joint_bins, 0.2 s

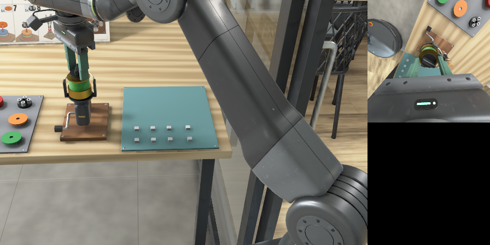R joints -35 57 40 0 83 -79, 662 337 183, 0 0 -100, 91 40 0, 48. Torso joints 502. Base. Camera -300 379 734, 76 -25 -60, -29 -96 4

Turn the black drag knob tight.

128 129 127 128 129 42 110 128 128 128 128
